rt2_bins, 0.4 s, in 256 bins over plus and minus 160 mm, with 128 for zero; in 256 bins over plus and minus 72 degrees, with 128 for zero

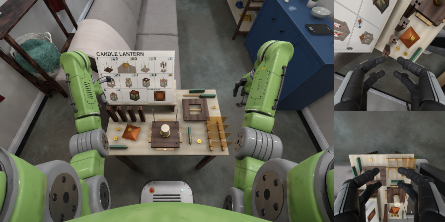R 494 -348 1106, 0 0 -100, -100 -1 0, 40, tips 19 -30 147, 18 27 147, -18 27 147, -18 -27 147. L 523 330 1049, 0 0 -100, -88 -48 0, 26, tips 18 24 146, 18 -18 146, -18 -18 146, -18 17 146. Base. Camera 100 0 1678, 50 0 -87, 0 -100 0

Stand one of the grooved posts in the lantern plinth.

0 128 128 128 128 128 128 174 128 128 128 128 128 128 128 128 128 128 128 128 131 99 128 129 128 101 208 128 127 130 128 122 131 128 122 131 128 134 131 128 128 128
